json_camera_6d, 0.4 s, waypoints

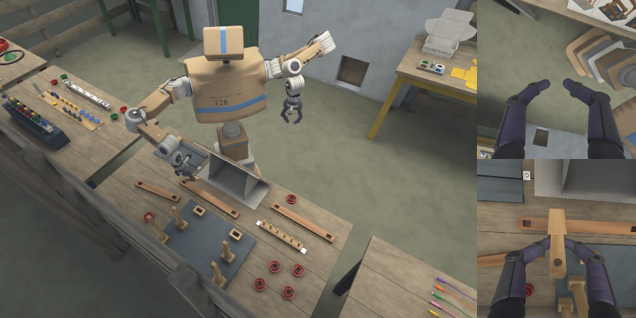R -264 102 1445, 17 48 86, 83 40 -39, 15, tips 0 -15 145, 0 17 146. L 275 -197 1404, 8 62 78, -95 -17 24, 20, tips 0 19 146, 0 -18 147. Base. Camera 2200, -4 -61 -79
{"right": {"position": [-0.264, 0.102, 1.445], "rotation": [0.533, -0.780, 0.329, 0.828, 0.400, -0.393], "gripper": 0.015, "thumb": [0.000, -0.015, 0.145], "index": [0.000, 0.017, 0.146]}, "left": {"position": [0.275, -0.197, 1.404], "rotation": [-0.285, 0.765, -0.578, -0.955, -0.173, 0.242], "gripper": 0.020, "thumb": [0.000, 0.019, 0.146], "index": [0.000, -0.018, 0.147]}, "base": [0.000, 0.000, 0.000]}

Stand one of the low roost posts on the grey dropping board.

{"right": {"position": [-0.231, 0.174, 1.351], "rotation": [0.545, -0.449, 0.708, 0.832, 0.394, -0.391], "gripper": 0.000, "thumb": [0.000, 0.017, 0.126], "index": [0.000, -0.030, 0.114]}, "left": {"position": [0.276, -0.197, 1.404], "rotation": [-0.285, 0.764, -0.579, -0.955, -0.174, 0.240], "gripper": 0.021, "thumb": [0.000, 0.019, 0.146], "index": [0.000, -0.019, 0.147]}, "base": [0.000, 0.000, 0.000]}
